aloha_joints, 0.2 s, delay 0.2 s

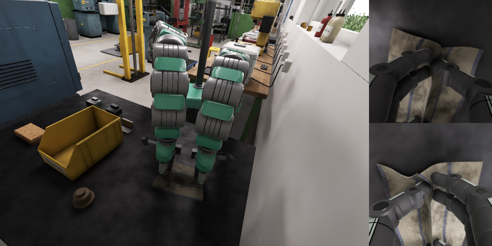R joints 21 18 -18 10 20 28 -162, 743 -162 27, -1 -1 -100, -98 20 1, 0, tips 0 -7 146, 12 8 147, -12 8 147. L joints -27 23 5 4 -4 32 -169, 766 -42 26, -1 0 -100, 99 -11 -1, 0, tips 0 9 146, 12 -5 147, -12 -5 147. Camera 1111 -136 512, -80 5 -59, -2 99 10
[-0.479, 0.399, 0.091, 0.070, -0.064, 0.557, -2.944, 0.00, 0.000, 0.009, 0.146, 0.012, -0.005, 0.147, -0.012, -0.005, 0.147, 0.360, 0.311, -0.307, 0.170, 0.348, 0.484, -2.829, 0.00, 0.000, -0.007, 0.146, 0.012, 0.008, 0.147, -0.012, 0.008, 0.147]

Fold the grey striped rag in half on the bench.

[-0.417, 0.401, 0.049, 0.029, -0.034, 0.610, -2.931, 0.00, 0.000, -0.003, 0.140, 0.012, 0.004, 0.143, -0.012, 0.005, 0.143, 0.359, 0.303, -0.292, 0.146, 0.340, 0.525, -2.818, 0.00, 0.000, 0.007, 0.140, 0.012, -0.002, 0.143, -0.012, -0.001, 0.143]
